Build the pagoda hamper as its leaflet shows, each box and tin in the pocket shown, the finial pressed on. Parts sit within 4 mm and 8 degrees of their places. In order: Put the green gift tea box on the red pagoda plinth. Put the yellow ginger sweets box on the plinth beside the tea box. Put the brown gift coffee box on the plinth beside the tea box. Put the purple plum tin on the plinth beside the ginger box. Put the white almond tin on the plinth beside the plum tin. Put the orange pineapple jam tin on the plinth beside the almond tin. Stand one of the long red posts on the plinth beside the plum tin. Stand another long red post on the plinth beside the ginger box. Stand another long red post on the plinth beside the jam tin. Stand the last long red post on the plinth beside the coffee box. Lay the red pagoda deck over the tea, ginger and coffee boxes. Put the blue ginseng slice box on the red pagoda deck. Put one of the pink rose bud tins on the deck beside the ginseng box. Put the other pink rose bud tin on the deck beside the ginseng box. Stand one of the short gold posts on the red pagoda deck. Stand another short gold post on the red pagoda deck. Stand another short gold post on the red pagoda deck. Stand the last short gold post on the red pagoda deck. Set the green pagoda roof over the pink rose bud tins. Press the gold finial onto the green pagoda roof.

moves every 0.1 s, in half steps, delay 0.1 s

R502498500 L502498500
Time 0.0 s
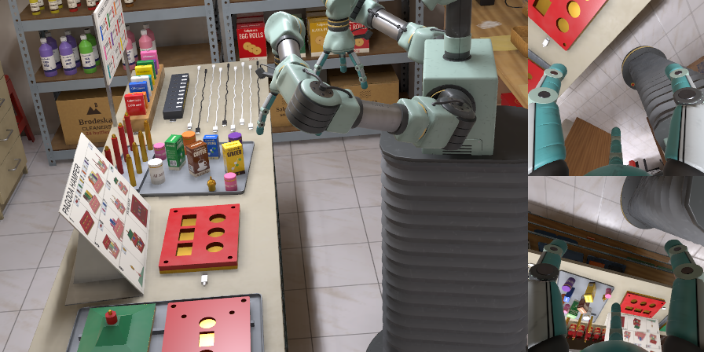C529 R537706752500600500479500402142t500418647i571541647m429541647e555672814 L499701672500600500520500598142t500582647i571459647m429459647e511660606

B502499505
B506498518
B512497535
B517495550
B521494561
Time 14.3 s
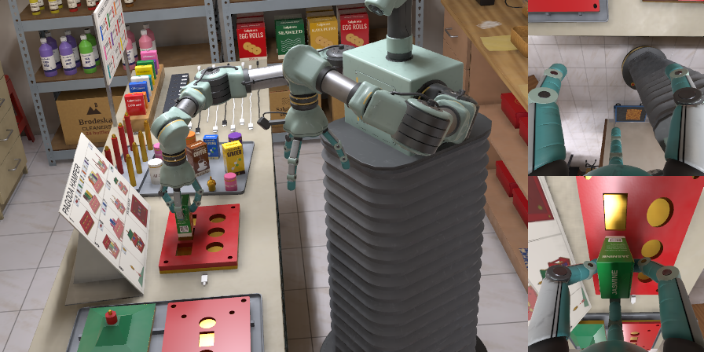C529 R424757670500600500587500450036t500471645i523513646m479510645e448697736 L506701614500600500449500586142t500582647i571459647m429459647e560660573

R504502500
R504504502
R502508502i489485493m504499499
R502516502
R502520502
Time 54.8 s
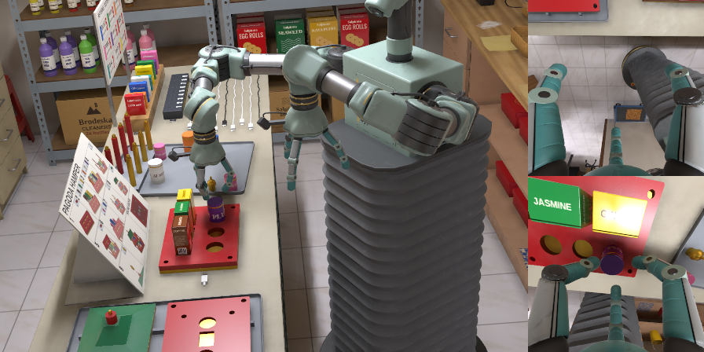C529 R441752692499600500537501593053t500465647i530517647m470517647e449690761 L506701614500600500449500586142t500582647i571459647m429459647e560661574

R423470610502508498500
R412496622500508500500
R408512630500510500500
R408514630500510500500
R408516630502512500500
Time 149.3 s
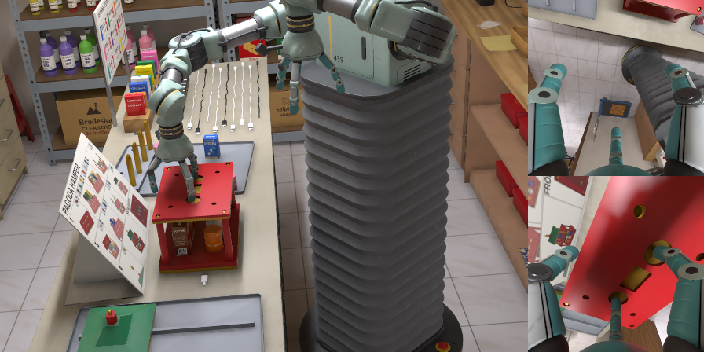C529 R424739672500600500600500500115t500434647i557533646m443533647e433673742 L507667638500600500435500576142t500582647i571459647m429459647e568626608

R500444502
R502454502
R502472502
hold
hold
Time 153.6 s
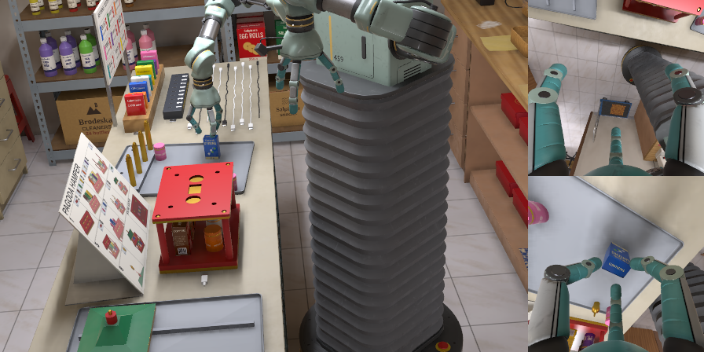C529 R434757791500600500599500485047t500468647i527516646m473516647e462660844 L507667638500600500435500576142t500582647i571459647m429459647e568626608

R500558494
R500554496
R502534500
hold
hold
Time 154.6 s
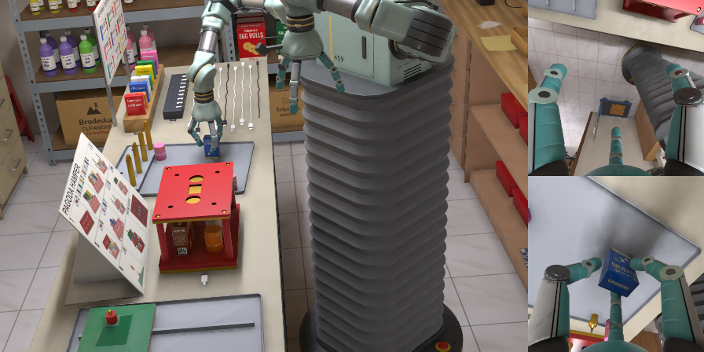C529 R434768791500600500599500485046t500469647i527516646m473515647e457664840 L507667638500600500435500576142t500582647i571459647m429459647e568626608

Rt500505500i496498500m504498500
Rt500505500m504498500
Rt500505500i496498500m504498500
Rt500501500i499499500m504497500
Rt500503499i496498499m504498499
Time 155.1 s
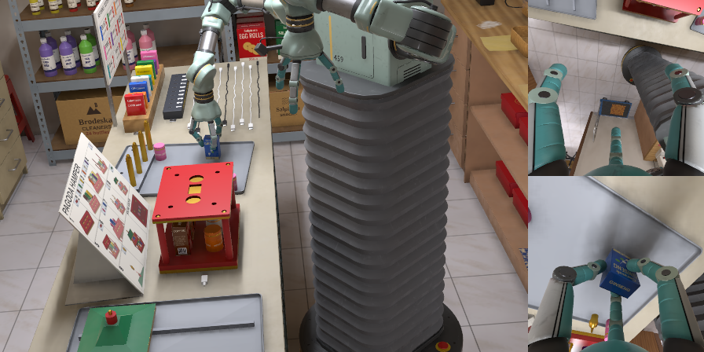C529 R433768791500600500599500485034t500476647i523513647m479512647e457664840 L507667638500600500435500576142t500582647i571459647m429459647e568626608

Rt500508497i490494496m510495496
Rt500513494i484491492m515492492
R504494498i483491492m516492492
R504478500m516492492
R502456498500498500500t500508497i484493493m516493492
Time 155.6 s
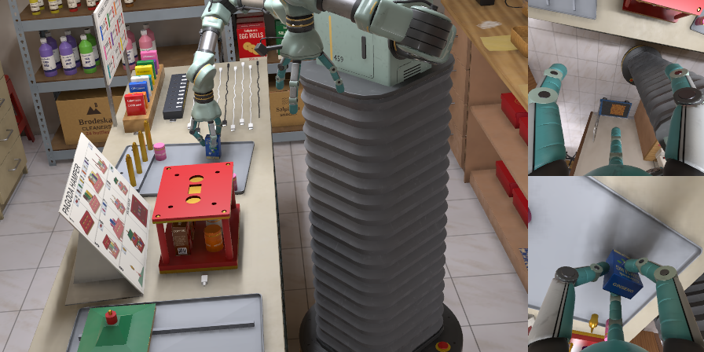C529 R434768791500600500599500485027t500481645i521511646m480510646e457664840 L507667638500600500435500576142t500582647i571459647m429459647e568626608

R502424490500496500500i484494493
R503402474500492500500m516494492
R503396438500480500500i483494493
R503406402500466500500
R502426370500452500500
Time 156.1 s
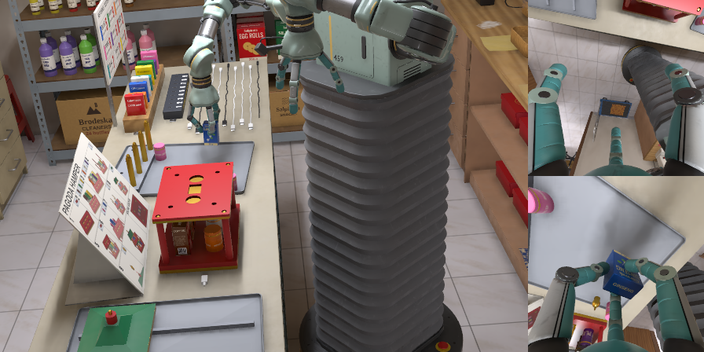C529 R434752786499600500600500491027t500481645i521511646m481510646e460660843 L507667638500600500435500576142t500582647i571459647m429459647e568626608

R503440354500444500500
R503450348500438500500e409538390
R503450346500434500500e410528374
R503450348500430500500t500507497i482495493m517495493e415514360
R505450348500426500500e425506351
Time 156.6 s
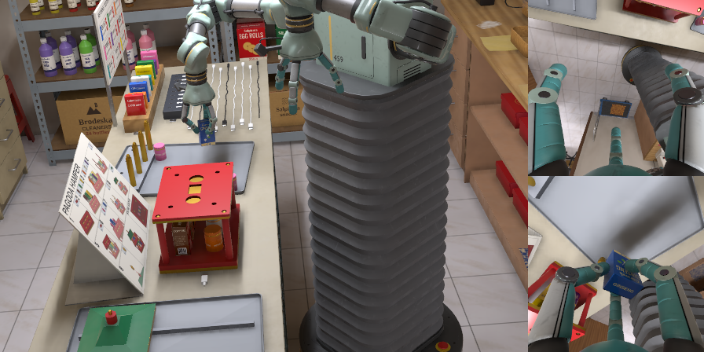C529 R433738754500600500594500534027t500481645i521511646m481510646e443668823 L507667638500600500435500576142t500582647i571459647m429459647e568626608

R505450348500424500500e435490347
R505450346500424500500
R503450346500426500500i482495492m518495492
R505450346500428500500
R503450348498430502500
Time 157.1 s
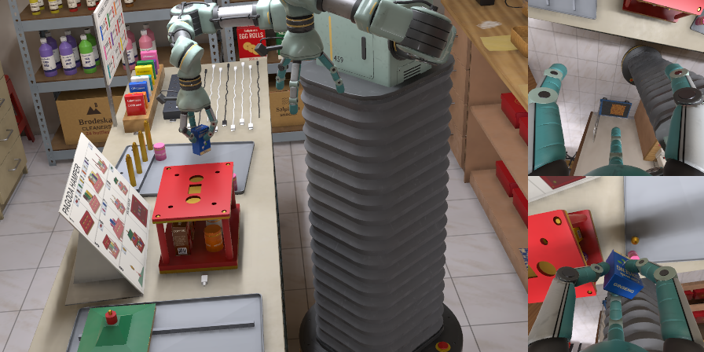C529 R434728719500600500559500580027t500482645i521512646m481511646e429666789 L507667638500600500435500576142t500582647i571459647m429459647e568626608

R505450350498434502500
R505450352498442502500t500506498
R503454358498450500500
R502474378498460500500
R502500406498472500500i481495491m519495491
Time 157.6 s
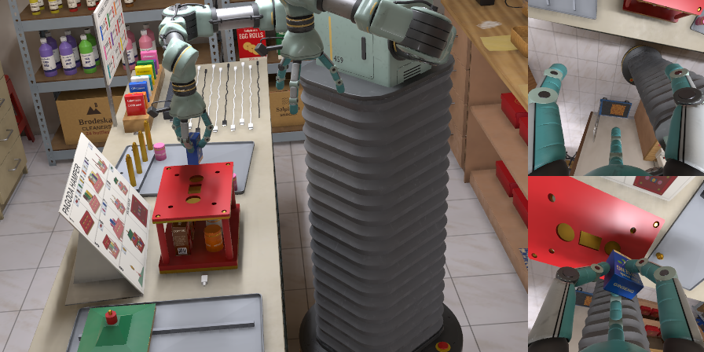C529 R434717685500600500514500599027t500482645i521512646m481511646e429657755 L507667638500600500435500576142t500582647i571459647m429459647e568626608

R503534444500484502500t500505497
R503554474i482495492m518496492
R502552494
R500536500498500500500t500505498
R500516502i482496492
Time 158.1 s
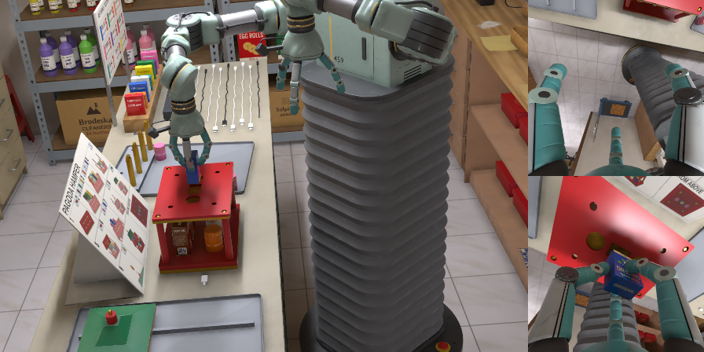C529 R434724671500600501501499600027t500481645i521512646m481511646e433660741 L507667638500600500435500576142t500582647i571459647m429459647e568626608

hold
Rt500504498
hold
hold
Rt500504499
Rm519497492
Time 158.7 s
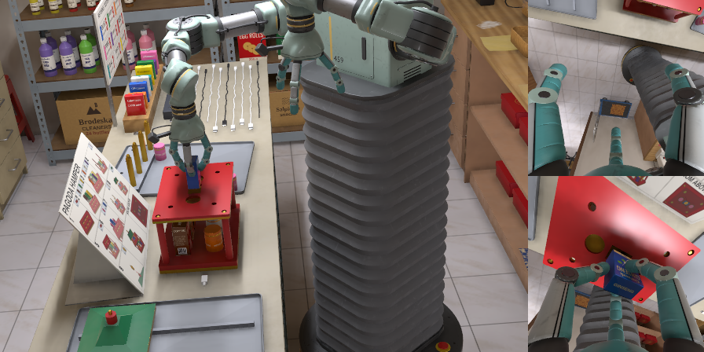C529 R434726671500600500501500600027t500481645i521512646m481511646e433662741 L507667638500600500435500576142t500582647i571459647m429459647e568626608

R502498506
hold
hold
hold
R500500500500498500500t500503499i481496492
R500502498500496500500
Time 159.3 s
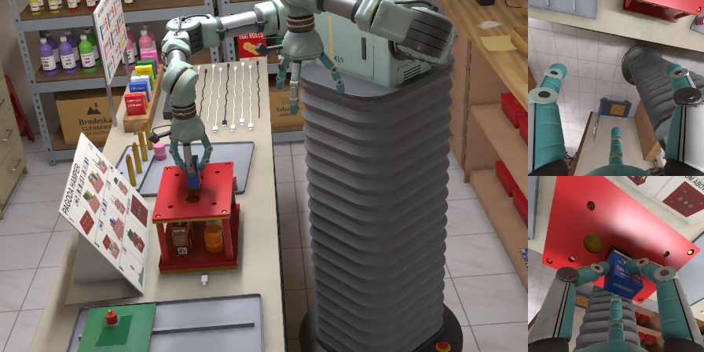C529 R434726671500600500501500600027t500481645i521512646m481511646e432662742 L507667638500600500435500576142t500582647i571459647m429459647e568626608

R502504498
R502506500
R502508502
R502510502
R502510502
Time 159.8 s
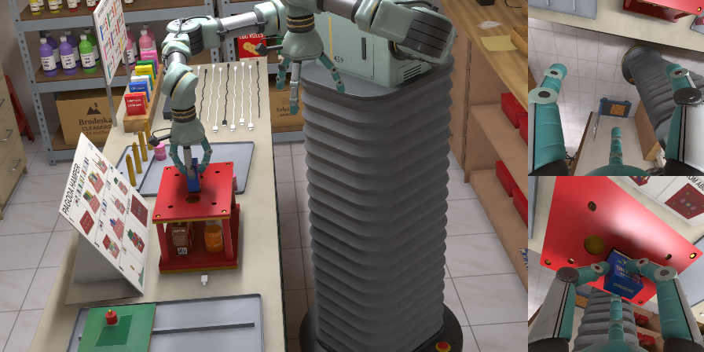C529 R434728671500600500499500600027t500481645i521512646m481511646e433663741 L507667638500600500435500576142t500582647i571459647m429459647e568626608

R502510504t500503499i481497492
R502510504
hold
hold
Ri481497492
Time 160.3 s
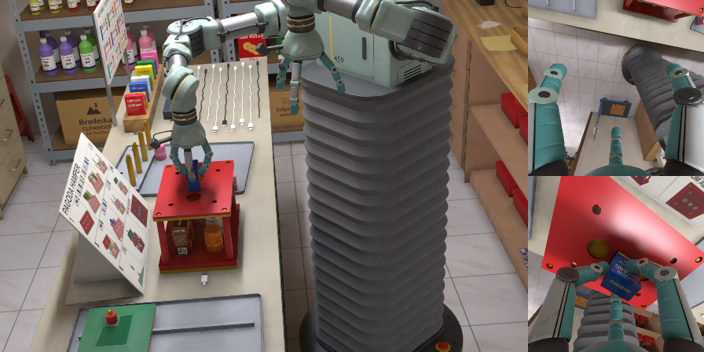C529 R434730670500600500499500600027t500481646i521512646m481511646e433664741 L508667638500600500435500576142t500582647i571459647m429459647e568626608

hold
R500500504
R500488504
R500474504
R502474504
R502482504
hold
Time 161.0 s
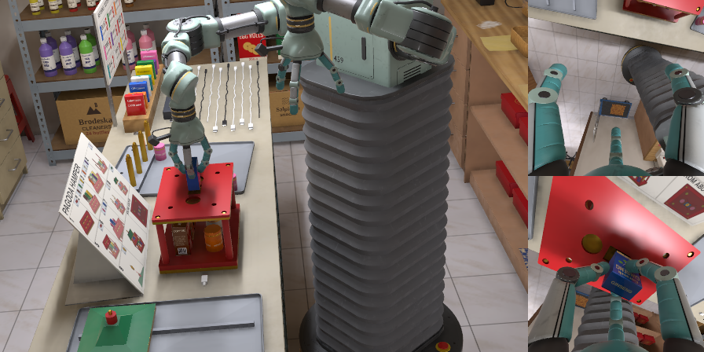C529 R433727671500600500499500600027t500481646i521512646m481511646e433662741 L507667638500600500435500576142t500582647i571459647m429459647e568626608

hold
R502496502
hold
hold
hold
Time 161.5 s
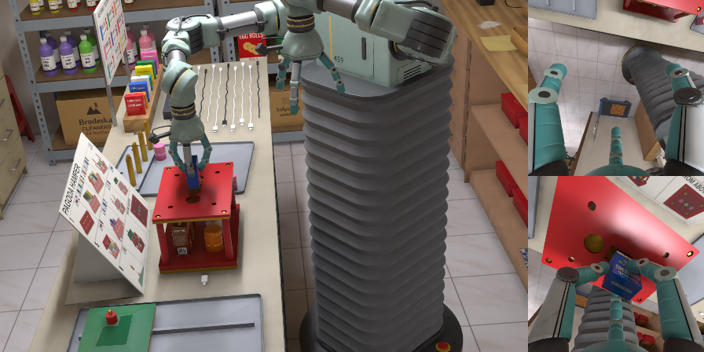C529 R434726671500600500499500600027t500481646i521512646m481511646e433661741 L507667638500600500435500576142t500582647i571459647m429459647e568626608

hold
hold
hold
R502498502
R502500500494500500500m519497491
R502500498490500500500
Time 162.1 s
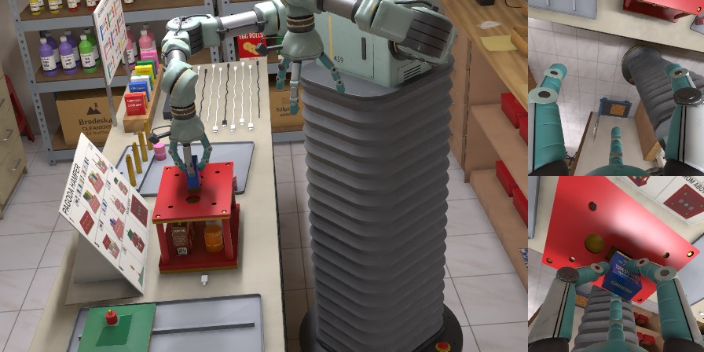C529 R434727671500600500499500600027t500481646i521512646m481511646e433661741 L507667638500600500435500576142t500582647i571459647m429459647e568626608

R502500498486500501500
R500500500488500499500t500502499
hold
R502498502496500500500
hold
